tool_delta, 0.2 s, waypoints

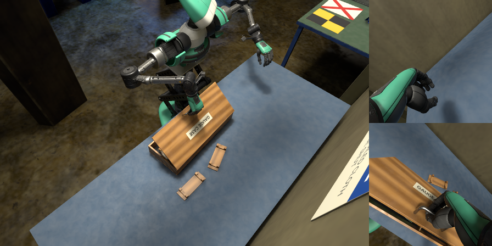R 63 1031 808, -30 92 26, 69 39 -60, 0, tips 15 44 123, 20 53 125, 5 49 124, -13 47 122, -27 55 110. L 528 1035 1190, 17 94 -30, -49 35 80, 23, tips 15 -28 124, 21 -66 125, 4 -66 125, -13 -66 122, -28 -68 109. Base. Camera 2069, 2 82 57, 100 -2 0

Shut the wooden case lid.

R500493521499500500500t502517492i500492497m500497499r500500500l500498499 L500500500500500500499t500500500i500500500m500500500r500499500l499500501 B500500500
